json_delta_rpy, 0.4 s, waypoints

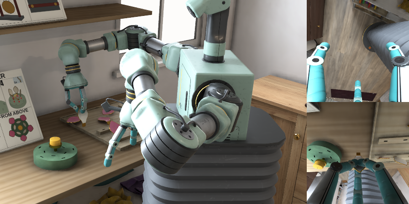R 437 -417 137, -20 26 -95, -98 -13 17, 0, tips 0 -7 146, 6 3 145, -9 5 146. L 271 266 288, 0 0 -100, 0 -100 0, 142, tips 0 82 147, 71 -41 147, -71 -41 147. Base. Camera 371 1390 862, -11 -93 -35, -99 10 6

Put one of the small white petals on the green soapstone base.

{"right": {"position": {"x": 96.2, "y": 101.8, "z": -2.3}, "rotation": {"roll": -1.4, "pitch": -1.4, "yaw": -5.2}, "thumb": {"thumb_x": -1.0, "thumb_y": 10.0, "thumb_z": -6.0}, "index": {"index_x": -13.7, "index_y": -3.2, "index_z": -7.3}, "middle": {"middle_x": 16.0, "middle_y": -13.0, "middle_z": -12.0}}, "left": {"position": {"x": -0.4, "y": 0.2, "z": 0.1}, "rotation": {"roll": -0.1, "pitch": -0.1, "yaw": 0.0}}}
